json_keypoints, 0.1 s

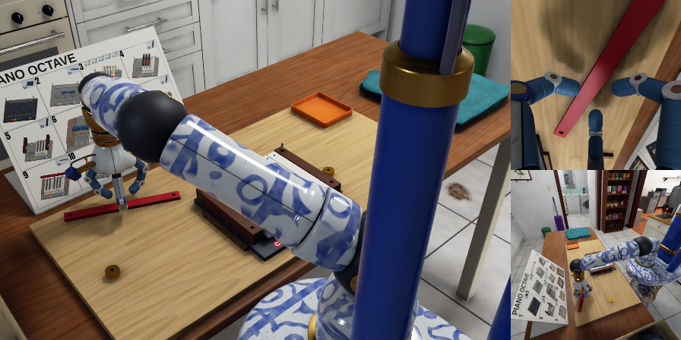R 633 91 36, 0 0 -100, 92 -40 0, 40, tips 0 -28 133, 24 14 133, -25 14 133. Base. Camera -242 447 765, 62 -51 -59, -65 -76 -2
{"arm": {"points": [633.1, 91.2, 155.6, 604.9, 103.2, 35.8, 660.4, 79.2, 35.5], "thumb": [0.0, -28.3, 132.8], "index": [24.5, 13.9, 132.5], "middle": [-24.7, 13.9, 132.6]}, "base": [0.0, 0.0, 0.000]}

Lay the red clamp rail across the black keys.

{"arm": {"points": [633.0, 91.2, 153.7, 605.0, 103.1, 33.8, 660.3, 79.3, 33.7], "thumb": [0.0, -29.0, 132.1], "index": [24.8, 14.0, 132.4], "middle": [-24.6, 14.3, 132.5]}, "base": [0.0, 0.1, 0.000]}
